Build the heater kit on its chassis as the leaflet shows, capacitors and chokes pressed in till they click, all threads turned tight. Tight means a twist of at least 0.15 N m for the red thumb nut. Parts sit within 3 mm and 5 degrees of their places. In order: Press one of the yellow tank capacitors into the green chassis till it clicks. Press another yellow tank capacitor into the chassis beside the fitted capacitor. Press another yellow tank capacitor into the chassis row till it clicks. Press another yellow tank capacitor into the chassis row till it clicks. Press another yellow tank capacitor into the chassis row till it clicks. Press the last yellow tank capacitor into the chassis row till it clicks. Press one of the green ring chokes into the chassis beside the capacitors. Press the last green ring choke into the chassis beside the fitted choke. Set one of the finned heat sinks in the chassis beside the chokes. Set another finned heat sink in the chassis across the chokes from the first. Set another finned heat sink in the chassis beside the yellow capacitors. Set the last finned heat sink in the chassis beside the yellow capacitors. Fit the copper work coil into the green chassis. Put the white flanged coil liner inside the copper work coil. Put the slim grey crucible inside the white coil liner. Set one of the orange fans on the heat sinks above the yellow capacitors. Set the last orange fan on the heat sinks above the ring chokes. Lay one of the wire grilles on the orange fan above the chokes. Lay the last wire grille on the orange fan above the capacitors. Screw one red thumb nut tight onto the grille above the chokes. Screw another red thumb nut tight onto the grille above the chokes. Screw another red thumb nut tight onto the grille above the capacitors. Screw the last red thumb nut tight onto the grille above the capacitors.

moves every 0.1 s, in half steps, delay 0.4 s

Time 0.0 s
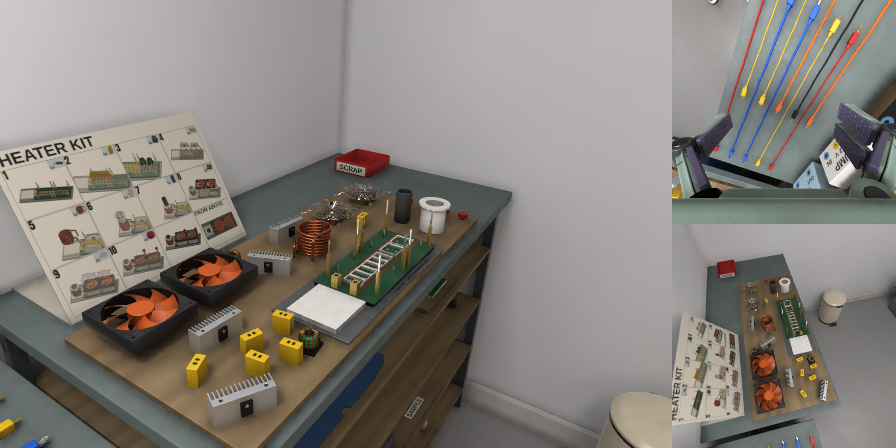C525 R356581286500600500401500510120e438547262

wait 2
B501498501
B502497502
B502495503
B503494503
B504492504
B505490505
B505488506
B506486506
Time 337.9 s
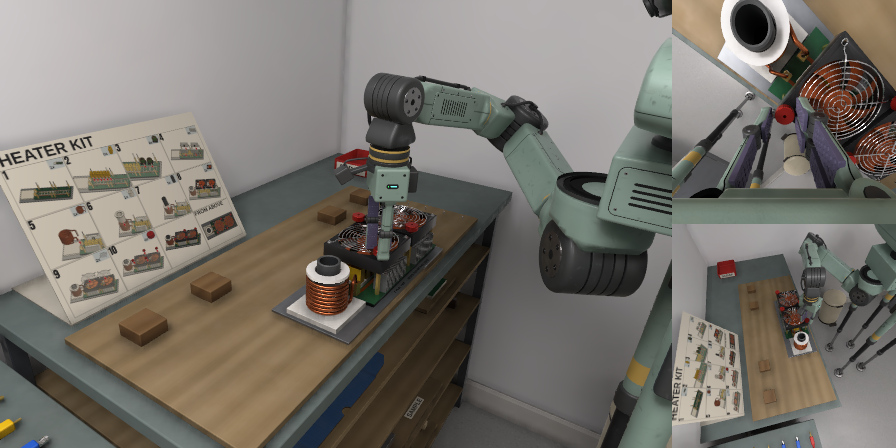C525 R524599436500600499487500599030e592559492

R500500500500568500500e517460485
R499498498500594500500e527442478
R499498498500614500500e519458484
R497498499500624500500e505486496
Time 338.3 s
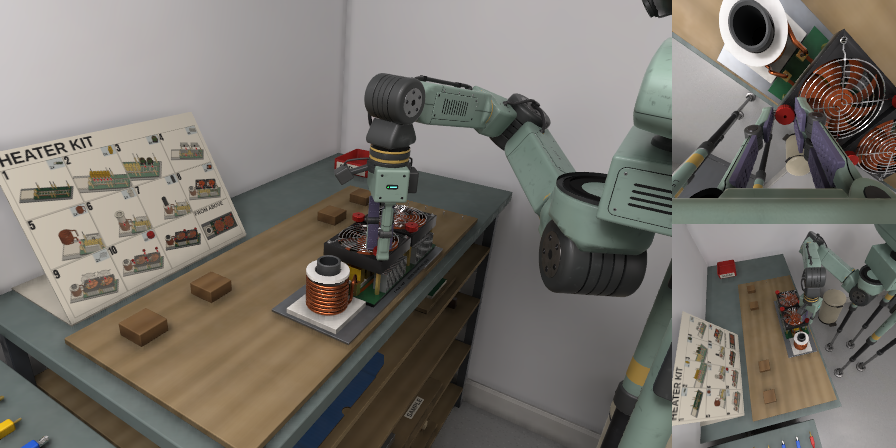C525 R524599436499600500497500600023e593557492

R497498499498628501500e496506502
R498498501498628501500e499500498
R498498501498628501500e502498499
R498498501498628501500e501502502
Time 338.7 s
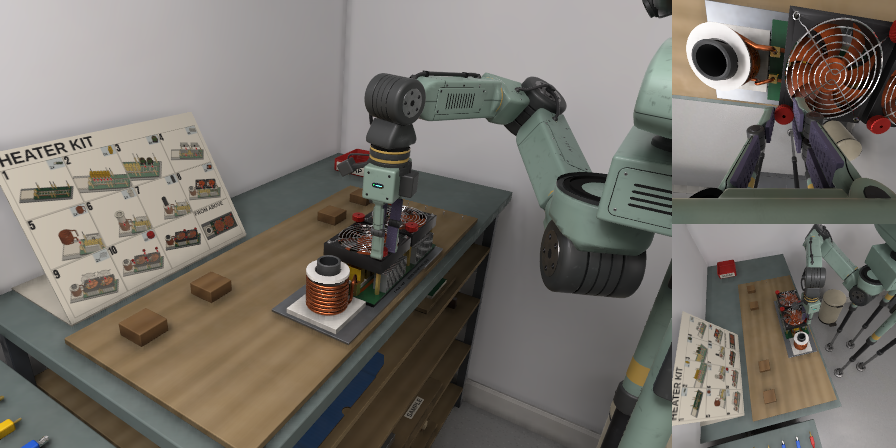C525 R524599436499600500562500579022e597549489

R498498501498626501500e501504502
R498498501498628501500e498504501
R498498501498628501500e504498498
R499498503500626500500e502498499
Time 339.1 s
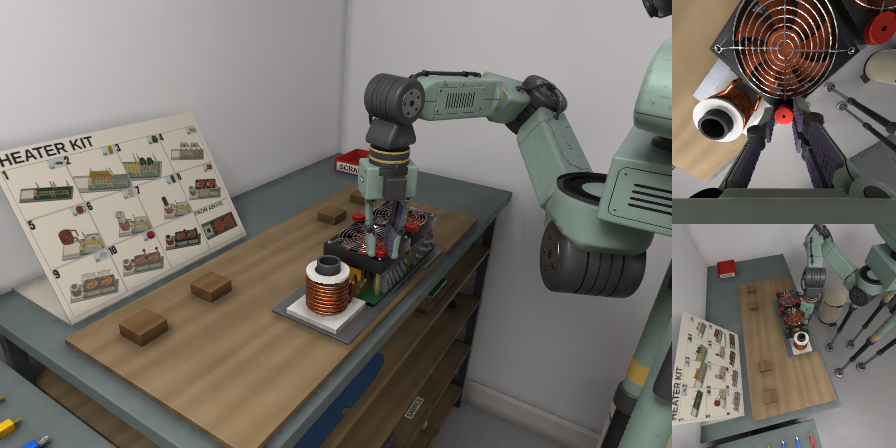C525 R524599436500600500600500501022e597549489

R499498503500626500500e499506503
R501498502498628501500e500504500
R501498502498628501500e504500500
R501498502500628500500e504496498
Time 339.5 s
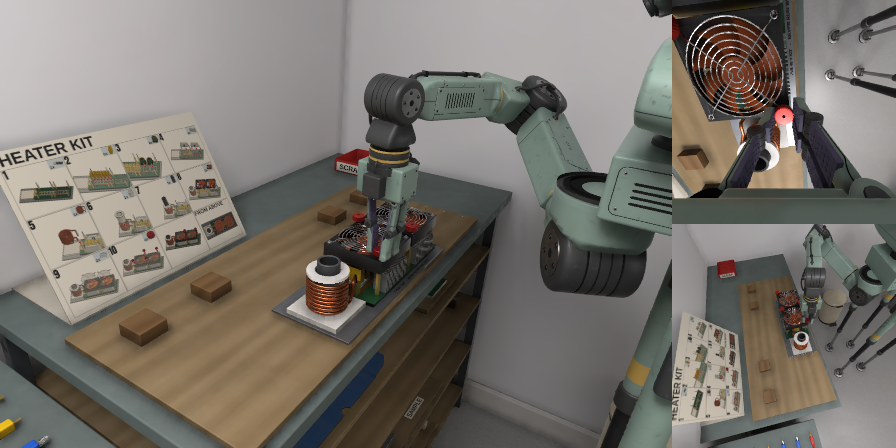C525 R524599436500600500564500423022e597548488

R501498502500626500500e502498499
R501498502500626500500e499506503
R501498502500628500500e500500500
R503498501498626501500e504498498
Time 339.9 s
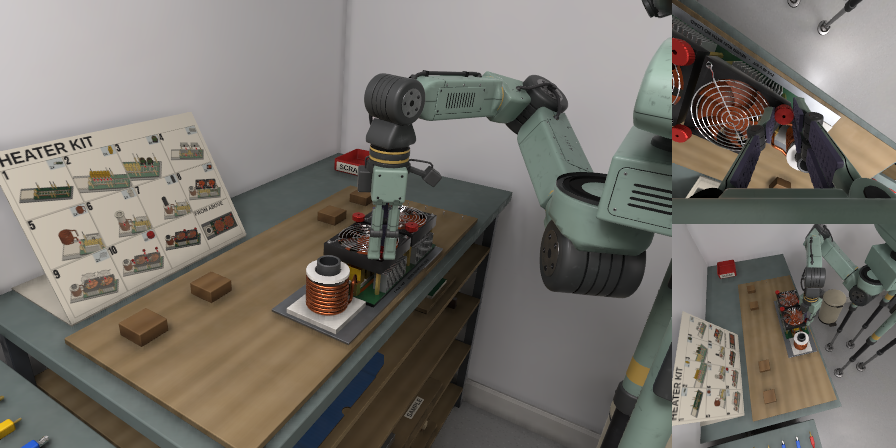C525 R524599436500600500479500402022e597548488

R502498499498626501500e504496498
R502498499500626500500e500500500
R502498499500620500500e506488495
R502498499500576500500
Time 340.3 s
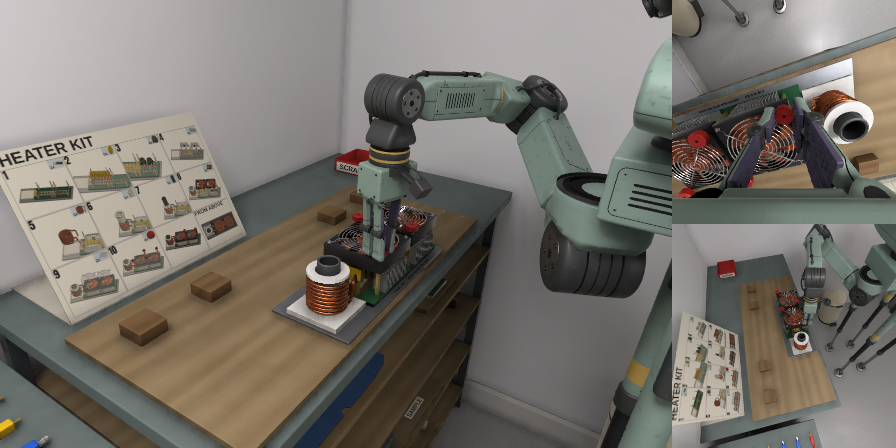C525 R524599436500600500411500455022e597548488

hold
R502498499500504500500
hold
R502498499500498500510
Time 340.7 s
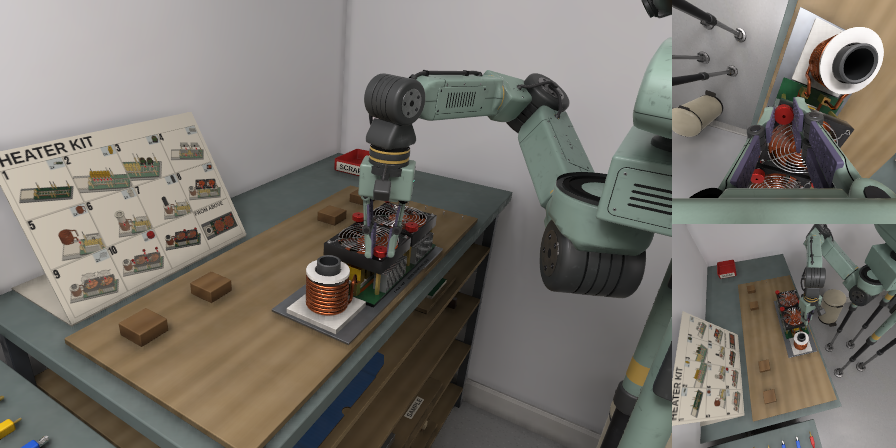C525 R524599436500600500407500537022e598546487

R502496499500492500508
R500496500500480500500
R498498501500456500500
R500500500500432500500
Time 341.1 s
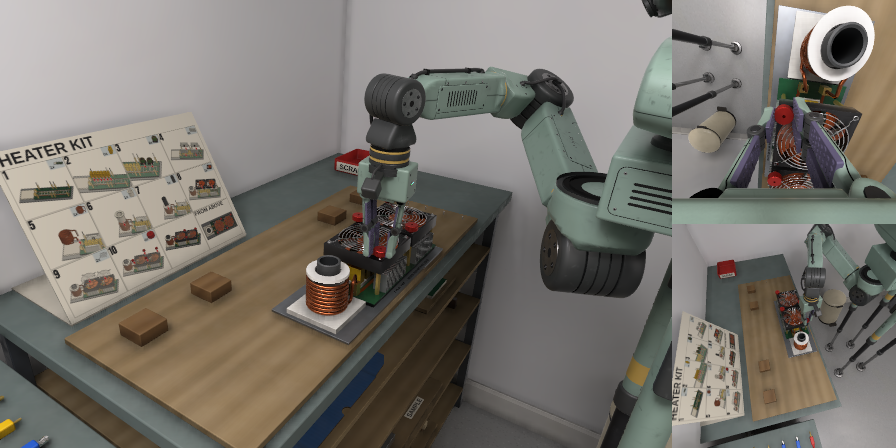C525 R524599436499600500409499542022e599546487

R500500500500406500500
R501502502500386500500e470562521
R498502501500374500500e479538512
R500500500502374499500e494504501
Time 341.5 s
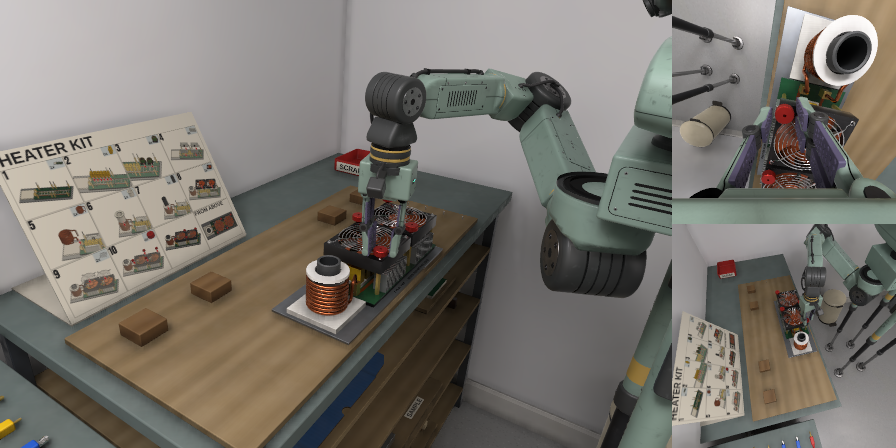C525 R524598436499600500402499522030e596551490

R500498500502376499500e499494498
R500500500500372500500e502496499
R498500501500372500500e498502501
R498500501501372502500e502498499
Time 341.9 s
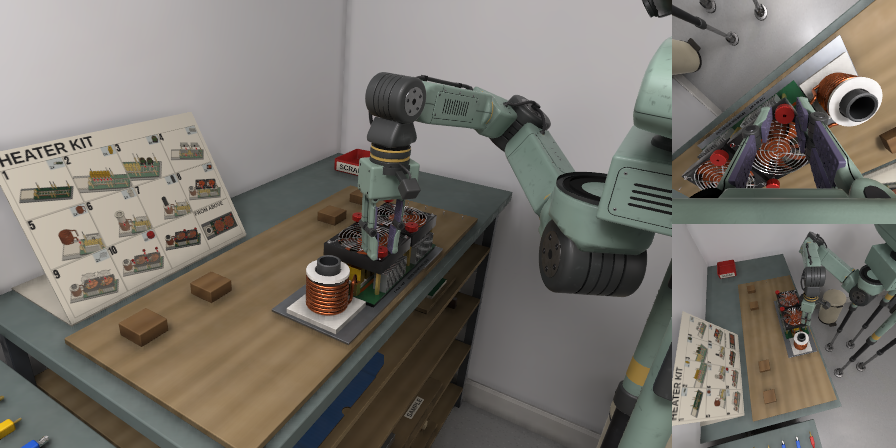C525 R524599436499600499416499445030e592559492

R498500501501374502500e500502500
R500500500500372500500e500498500
R500500500502376499500e496500500
R500500500500372500500e499496498
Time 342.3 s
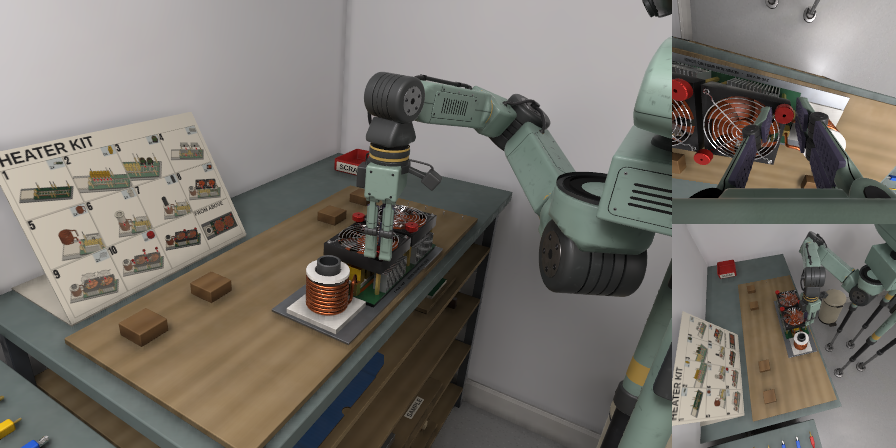C525 R524598437500600500490500401030e592558492

R499500498500374500500e504492498
R499500498500372500500e500498500
R499500498501372502500e496506502
R500500500501374502500e500502500
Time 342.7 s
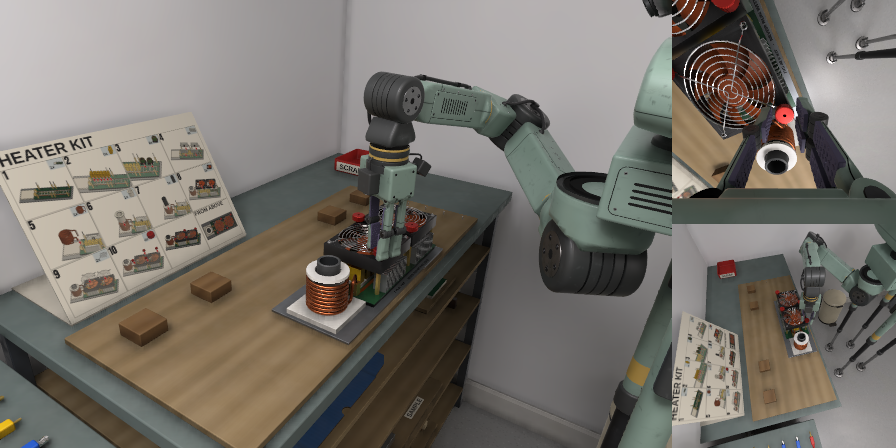C525 R524598437500600500571500430030e592558492

R500500500500372500500e504492498
R502500499500376500500e502498499
R500500500500372500500e496506502
R502500499501374502500e498506501
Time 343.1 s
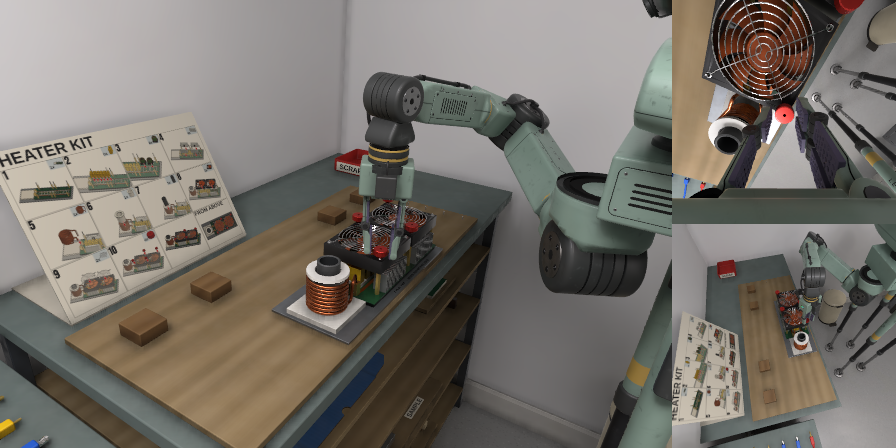C525 R523598436500600500599501512030e592558492

R500500500501374502500e500502500
R502500499500384500500e498504501
R500500500500424500500
R500500500500468500500
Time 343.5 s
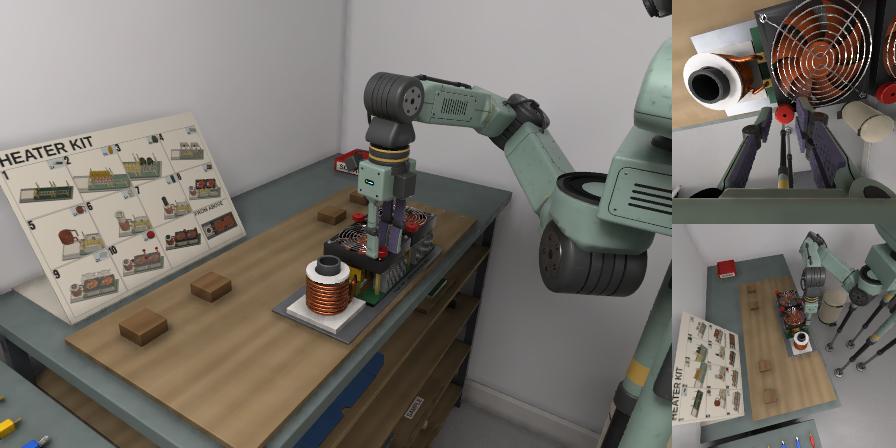C525 R524598436500600500552500585030e592559492

hold
hold
R500500500500508500483
R500500500500520500500e509484496
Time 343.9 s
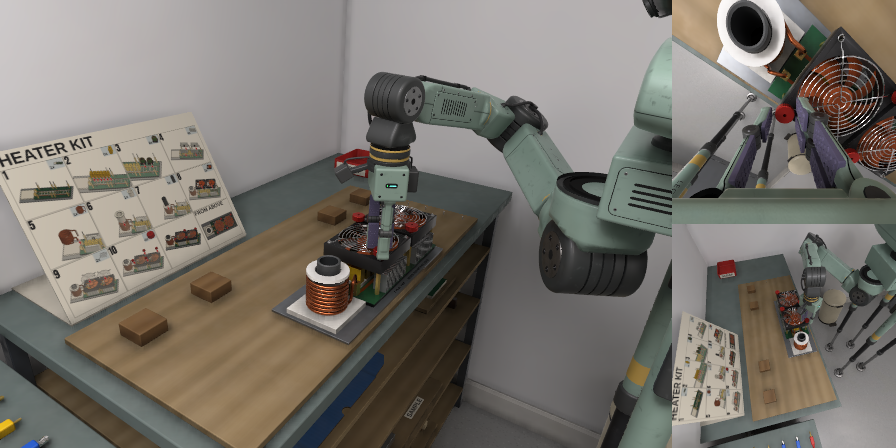C525 R524598436499600499488500599030e591560493

R500500500500542500500
R500500500500568500500e523458487
R500500500500594500500e528444480
R500500500500616500500e522452481
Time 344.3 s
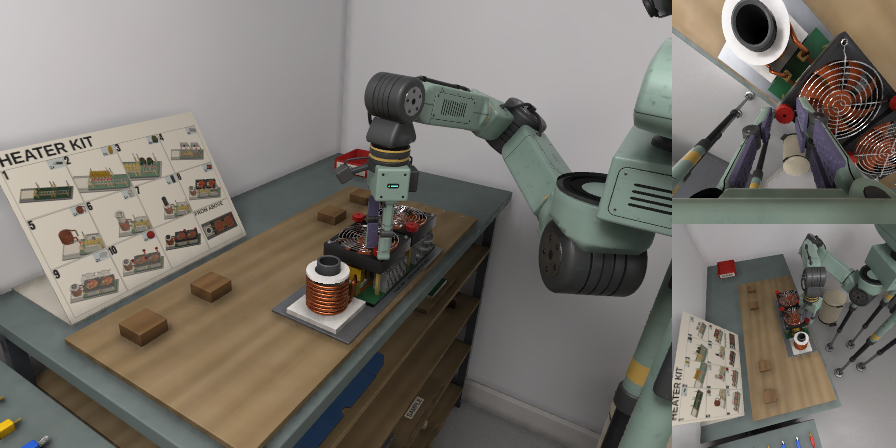C525 R524598436500600500491500600029e592559492

R498500501500626500500e509478491
R498500501499626498500e505488496
R498500501499628498500e501494497
R500500500500628500500e499504503
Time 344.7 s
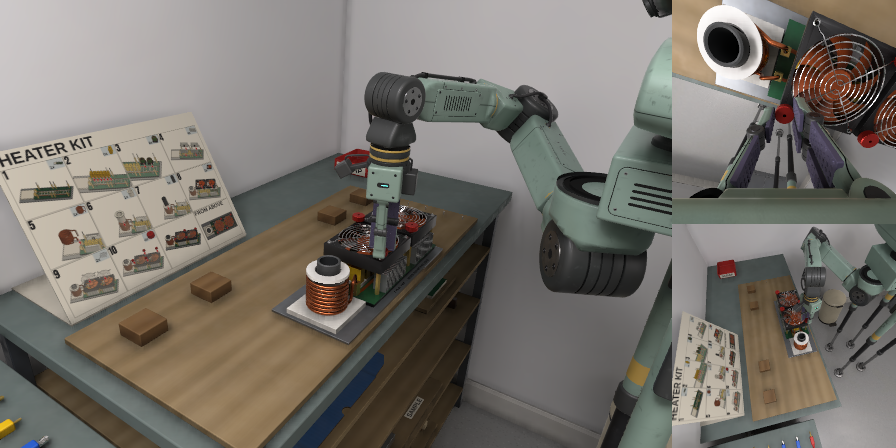C525 R524598436499600500543500590022e596550489

R500500500500628500500e501502502
R500500500500626500500e502498499
R501500502500626500500e500502500
R501500502500630500500e501504502
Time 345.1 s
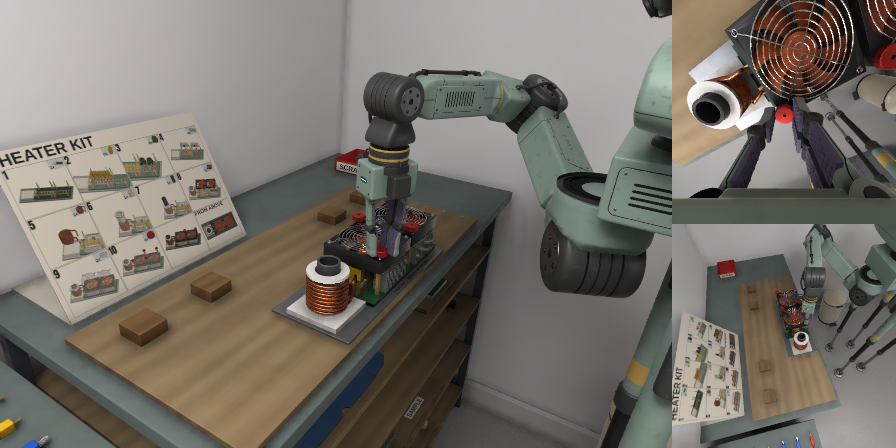C525 R524598436500600500597500524022e597549489

R501500502500628500500e501502502
R500500500498626501500e501504502
R500500500498626501500e504496498
R500500500498628501500e504496498
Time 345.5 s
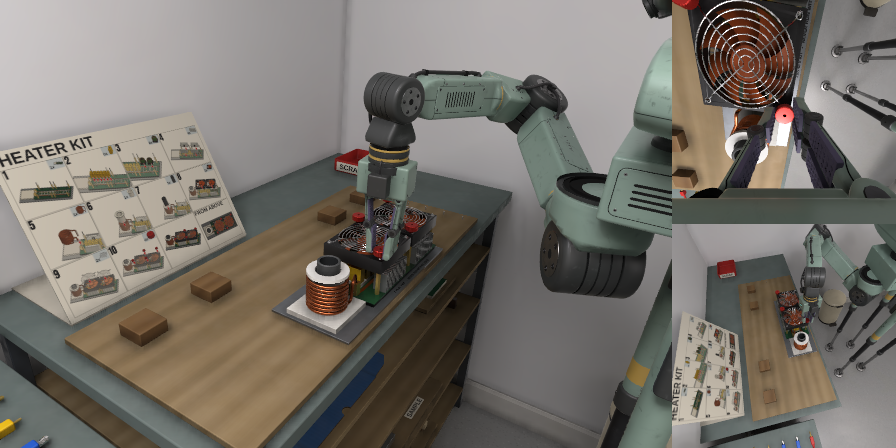C525 R524598436500600500579500439022e597549489

R500500500500628500500e501502502
R500500500498626501500e501506502
R500500500498626501500e503502501
R500500500498626501500e505494497
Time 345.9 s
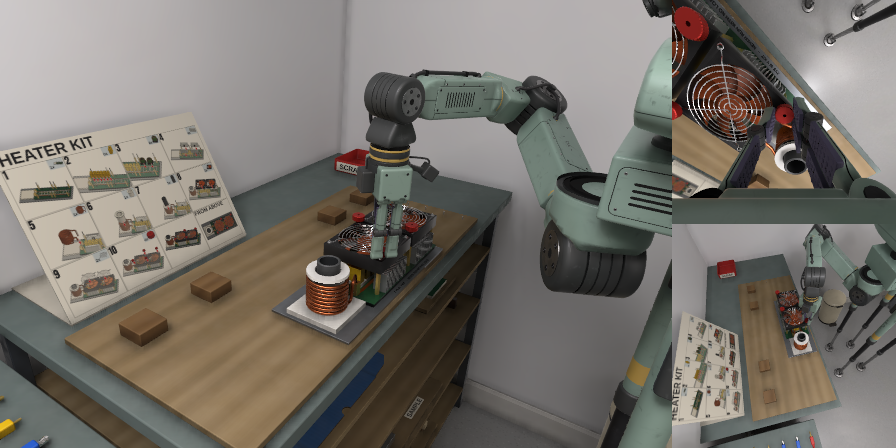C525 R524598437500600500501500400022e597548488

R500500500498628501500e504498498
R500500500498628501500e503504501
R500500500498626501500e506492495
R500500500500616500500e505490496
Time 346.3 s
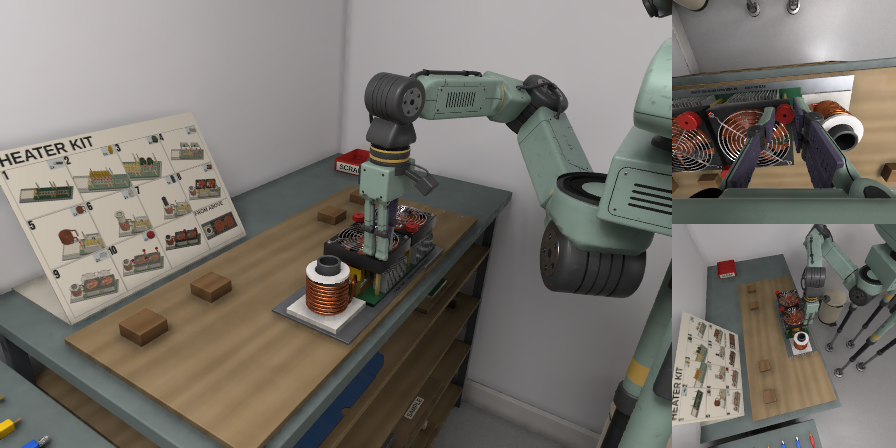C525 R524599437500600500423500436022e597548488

R500500500500580500500
hold
hold
R500498500500500500500
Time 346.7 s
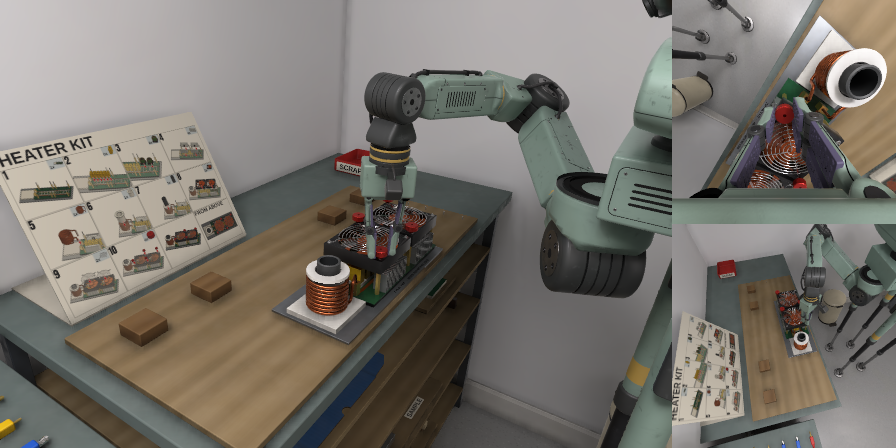C525 R524599436500600500402500520022e598547488

R500500500500498500510
R500500500500492500508
R500502500500482500500
R500502500500458500500
R500502500500432500500
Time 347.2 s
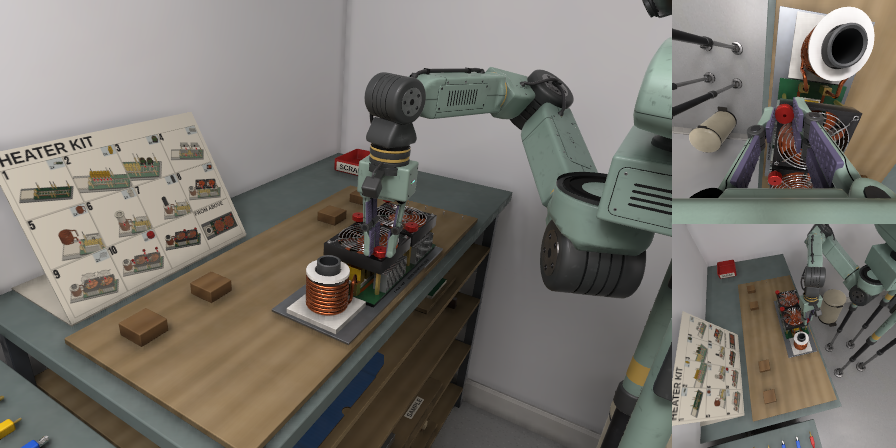C525 R524599436500600500409500542022e599546487

R500502500500404500500
R500502500500384500500e470560521
R498500501500378500500e483532511
R500500500501376502500e496508502
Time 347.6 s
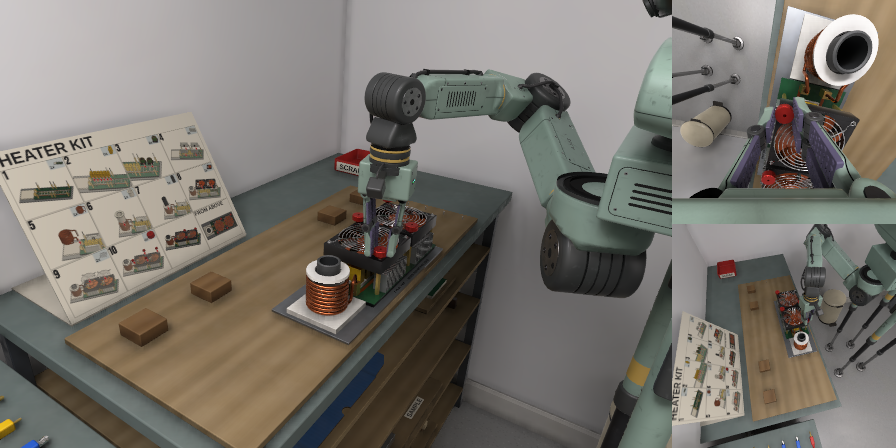C525 R524599436500600500403500523022e596551490

R501500502501372502500e504496498
R501500502500372500500e500500500
R498500501502374499500e496500500
R497500499502374499500e498498501
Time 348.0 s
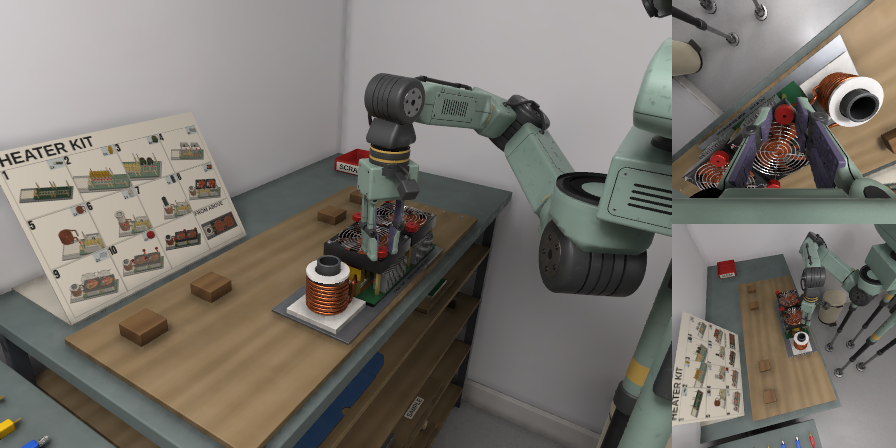C525 R524599436500600499416499446030e592559492

R498500501501374502500e501496497
R500500500500376500500e505490497
R500500500500372500500e500500500
R499500498500374500500e496504502
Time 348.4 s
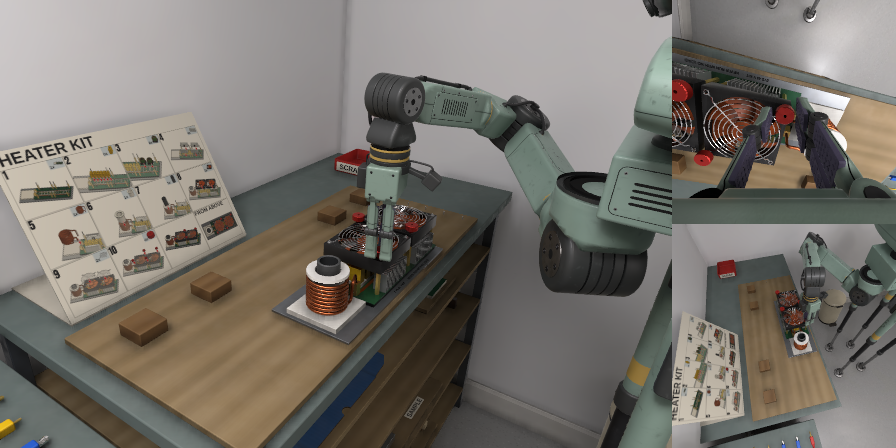C525 R524599437500600500491500400030e592559492

R499500498500372500500e498502501
R500500500501374502500e503492496
R500500500501372502500e500502500
R500500500500372500500e498502501
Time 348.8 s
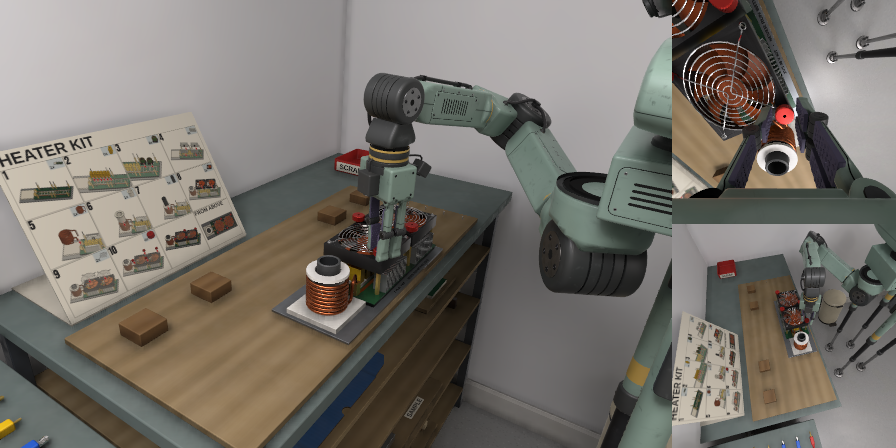C525 R524599437500600500572500430030e592559492

R499500498500374500500e497500499
R499500498500372500500e496504502
R502500499501372502500e498504501
R502500499501374502500e502498499
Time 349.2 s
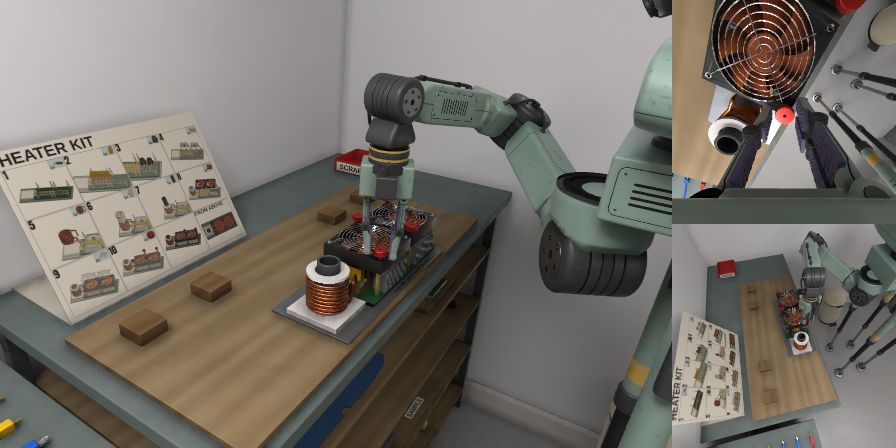C525 R524599436499600500599501511030e592559492

R502500499500374500500e504494498
R500500500500382500500e494508501
R501500502500424500500
R500500500500466500500
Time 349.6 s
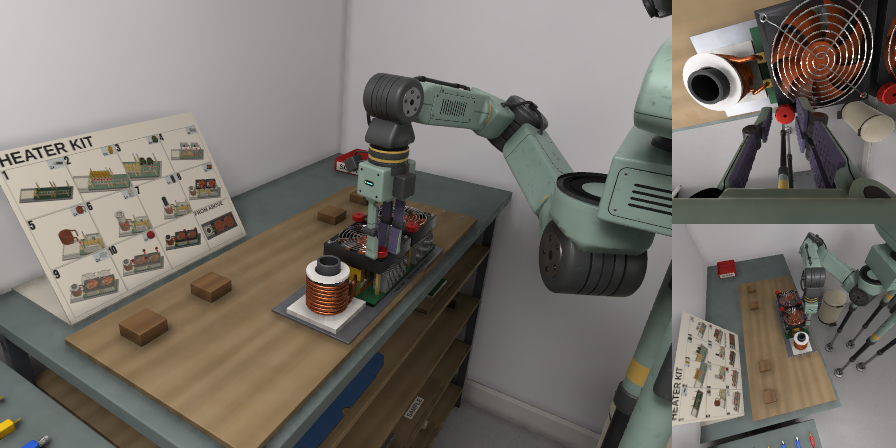C525 R524599436500600500553501585030e592559492

hold
hold
R500500500500510500483
R500500500500520500500
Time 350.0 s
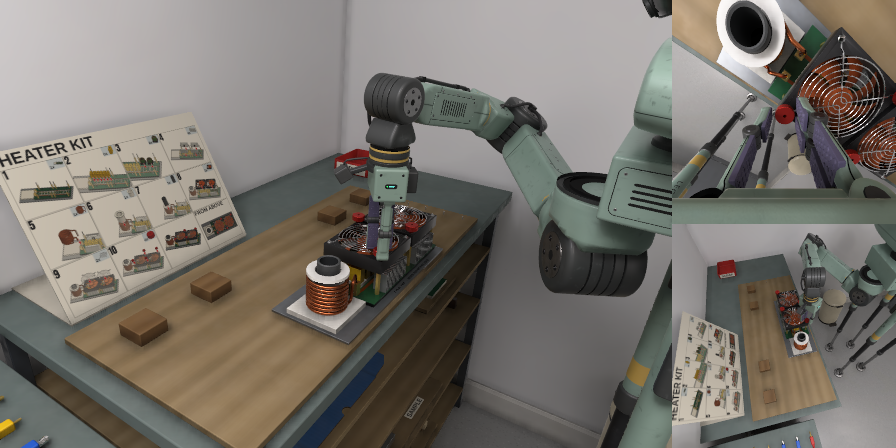C525 R524599436500600499488501599030e591561493

R500500500500544500500e516472492
R500500500500568500500
R499500498500594500500e531442481
R499500498500616500500e524450482
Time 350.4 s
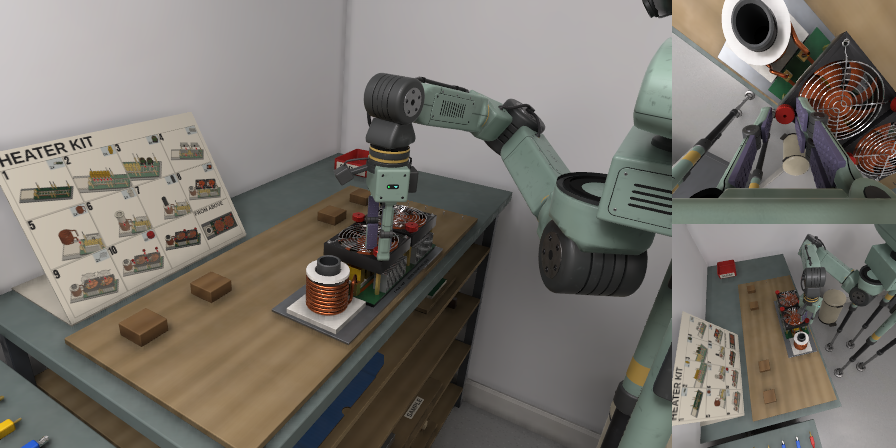C525 R524599436500600500491500600029e591560493

R497500499500624500500e516466488
R497500499500628500500e505488496
R498500501500628500500e500500500
R498500501500626500500e498502501
